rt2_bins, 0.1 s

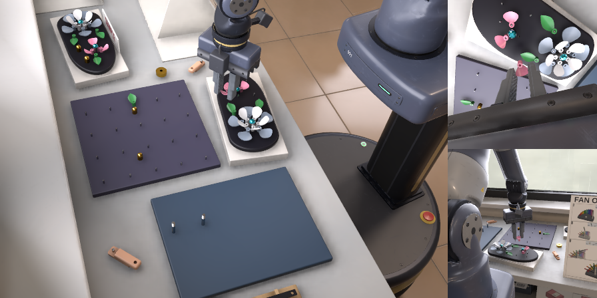R 463 -59 86, 1 3 -100, -50 87 2, 20. Base. Camera 863 580 815, -35 -53 -77, -88 47 7

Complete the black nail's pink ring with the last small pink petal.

0 120 127 128 128 127 164 254 128 128 128
